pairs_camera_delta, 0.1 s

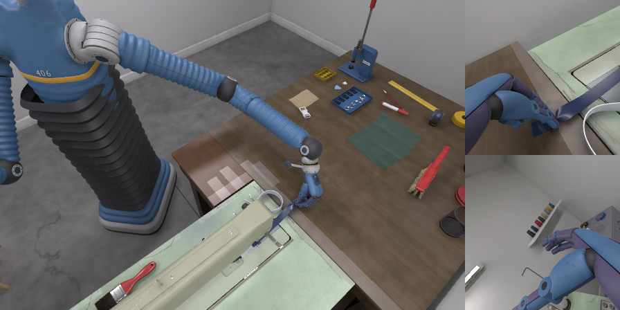R -868 177 470, 77 36 -53, -61 65 -45, 116, tips 15 -27 139, 23 111 142, 6 111 142, -11 112 137. L 261 197 1089, -34 71 61, -54 -68 49, 0, tips 14 -24 145, 16 -37 140, 6 -38 70, -9 -36 58. Camera 1794, -4 -61 -79

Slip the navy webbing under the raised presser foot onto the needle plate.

R: position x=+0 y=+0 z=+0 | L: position x=-25 y=+15 z=-10 rotation rx=-0.2 ry=-0.2 rz=+0.0 thumb thumb_x=+3 thumb_y=-35 thumb_z=-4 index index_x=+6 index_y=+25 index_z=-17 middle middle_x=+1 middle_y=+1 middle_z=-2 ring ring_x=+0 ring_y=+0 ring_z=+0
